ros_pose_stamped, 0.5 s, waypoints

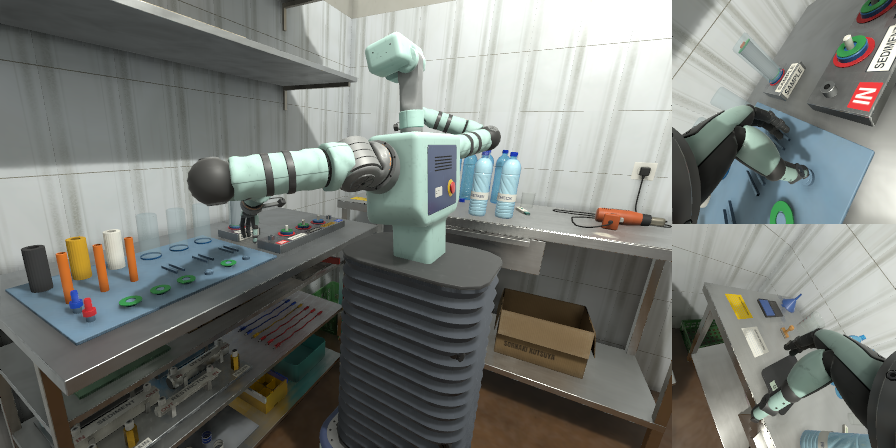R 269 -505 314, 0 0 -100, 50 -87 1, 81, tips 13 -10 103, 18 89 104, 3 90 105. L 461 217 73, 1 -2 -100, -96 29 -1, 51, tips 13 -8 105, 20 -71 105, 5 -71 105. Base. Camera -337 857 393, 56 -78 -26, -81 -59 3
right_pose: {position: {x: 0.2694, y: -0.5052, z: 0.3137}, orientation: {x: 0.966, y: 0.259, z: 0.002, w: 0.002}}
right_gripper: {position: 0.0806}
right_thumb: {thumb_x: 0.0126, thumb_y: -0.0104, thumb_z: 0.1033}
right_index: {index_x: 0.0178, index_y: 0.0890, index_z: 0.1043}
right_middle: {middle_x: 0.0034, middle_y: 0.0896, middle_z: 0.1053}
left_pose: {position: {x: 0.4608, y: 0.2168, z: 0.0729}, orientation: {x: 0.597, y: -0.802, z: 0.008, w: 0.003}}
left_gripper: {position: 0.0509}
left_thumb: {thumb_x: 0.0132, thumb_y: -0.0076, thumb_z: 0.1047}
left_index: {index_x: 0.0199, index_y: -0.0708, index_z: 0.1051}
left_middle: {middle_x: 0.0053, middle_y: -0.0713, middle_z: 0.1054}
base: {forward: 0.0000, left: 0.0000, turn_left: 0.000}

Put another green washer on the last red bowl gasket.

right_pose: {position: {x: 0.2694, y: -0.5051, z: 0.3138}, orientation: {x: 0.966, y: 0.259, z: 0.001, w: 0.003}}
left_pose: {position: {x: 0.4463, y: 0.3084, z: 0.0504}, orientation: {x: 0.638, y: -0.770, z: 0.002, w: 0.000}}
left_gripper: {position: 0.0510}
left_thumb: {thumb_x: 0.0132, thumb_y: -0.0077, thumb_z: 0.1047}
left_index: {index_x: 0.0199, index_y: -0.0710, index_z: 0.1051}
left_middle: {middle_x: 0.0053, middle_y: -0.0715, middle_z: 0.1054}
base: {forward: 0.0001, left: -0.0001, turn_left: 0.000}
